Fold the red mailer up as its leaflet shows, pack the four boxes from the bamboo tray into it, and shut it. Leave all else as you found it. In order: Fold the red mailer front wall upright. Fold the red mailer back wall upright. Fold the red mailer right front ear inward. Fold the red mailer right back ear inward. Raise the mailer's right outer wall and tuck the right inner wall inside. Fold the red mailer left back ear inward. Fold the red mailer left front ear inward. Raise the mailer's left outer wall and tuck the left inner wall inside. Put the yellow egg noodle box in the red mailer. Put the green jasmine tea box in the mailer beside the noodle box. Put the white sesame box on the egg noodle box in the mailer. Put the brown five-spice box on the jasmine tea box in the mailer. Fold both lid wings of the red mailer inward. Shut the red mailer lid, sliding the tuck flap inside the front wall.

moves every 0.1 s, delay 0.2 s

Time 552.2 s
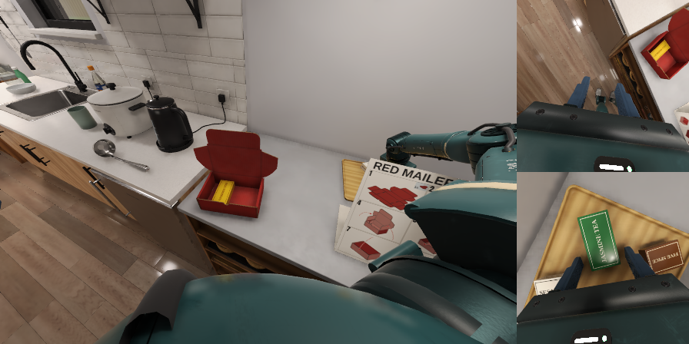C544 R647633375543590505530491405076e610545310 L414546277486594531591500541046e376510201 E476544

hold
hold
hold
hold
R500500500500500500497
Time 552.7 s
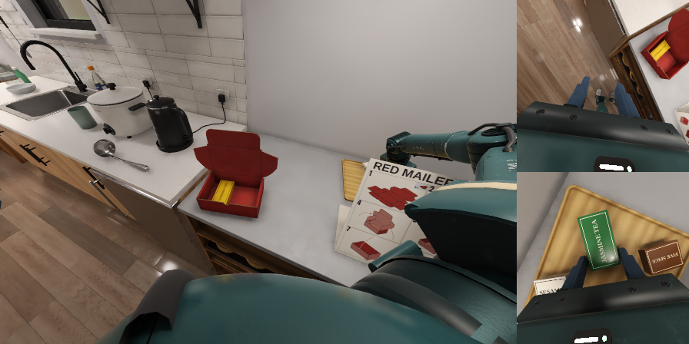C544 R647633375543590505530491405058e609545310 L414546277486594531591500541046e376509201 E476544

hold
R500500500500500500497
hold
R500500500500500500497
hold
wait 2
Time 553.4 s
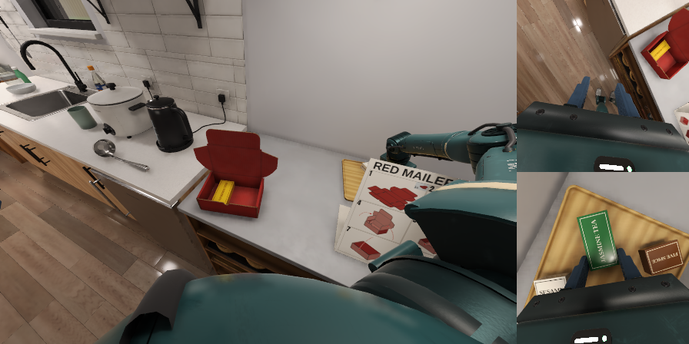C544 R647633375543590505530490405051e610545309 L414546277486594531591500541046e376509201 E476544

R500493500
R500481500
R501472501
R500469500
R500477500
R500489500
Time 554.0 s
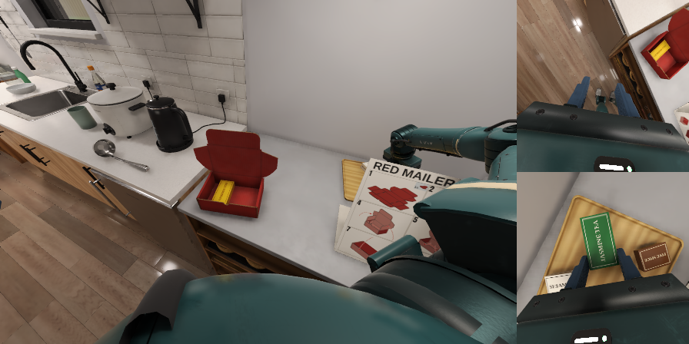C544 R647625375543590505530491405051e612543307 L414546277486594531591500541046e376509201 E476544

hold
hold
hold
R479495502500500500497
R457490504
R444486505
